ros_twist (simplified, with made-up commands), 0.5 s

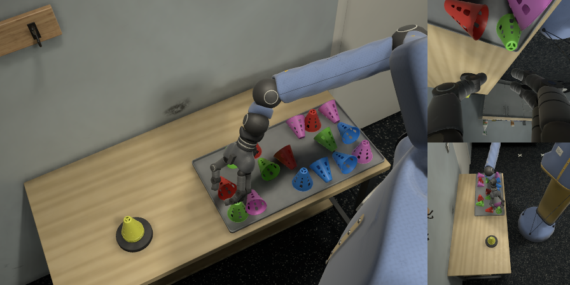R 610 -165 152, 12 57 -81, -98 22 1, 49, tips 0 -36 176, 15 35 178, -15 36 178. Base. Camera 55 487 1570, 39 -45 -80, -82 -57 -8

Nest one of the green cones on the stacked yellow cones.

twist: {linear: {x: -0.055, y: -0.048, z: -0.037}, angular: {x: -0.10, y: 0.01, z: -0.06}}
gripper: {position: 0.049}
thumb: {thumb_x: 0.000, thumb_y: 0.000, thumb_z: 0.000}
index: {index_x: 0.000, index_y: 0.000, index_z: 0.000}
middle: {middle_x: 0.000, middle_y: 0.000, middle_z: 0.000}
cmd_vel: {linear: {x: 0.000, y: 0.000}, angular: {z: 0.000}}
